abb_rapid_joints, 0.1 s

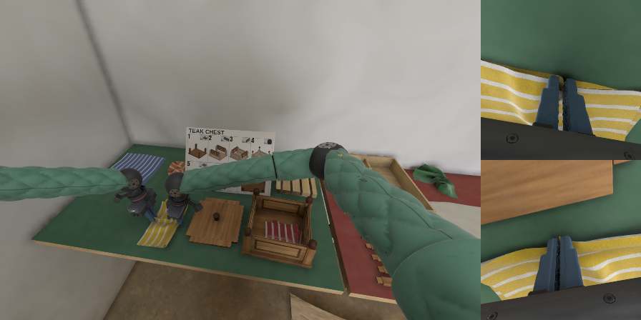R joints 76 14 -101 94 73 -69 10, 694 171 19, 4 13 -99, -96 28 0, 2. L joints 92 51 -122 103 93 -54 -58, 722 285 19, -5 -17 -98, 96 -28 0, 6. Torso joints 744. Camera 152 -6 717, 79 -10 -60, -13 -99 0
T_ROB_R: MoveAbsJ [75.6,13.8,-100.9,94.2,72.7,-69.1,10.2], vmax, fine, tool0;
T_ROB_R: g_MoveTo 1.8;
T_ROB_L: MoveAbsJ [91.8,50.8,-122.0,103.1,92.8,-54.1,-57.9], vmax, fine, tool0;
T_ROB_L: g_MoveTo 6.5;
Set_torso [744.0];

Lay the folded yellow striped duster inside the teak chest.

T_ROB_R: MoveAbsJ [76.7,14.1,-100.4,95.4,73.6,-70.1,10.7], vmax, fine, tool0;
T_ROB_R: g_MoveTo 0.0;
T_ROB_L: MoveAbsJ [93.0,51.6,-121.3,104.3,93.2,-55.5,-57.7], vmax, fine, tool0;
T_ROB_L: g_MoveTo 4.2;
Set_torso [745.1];
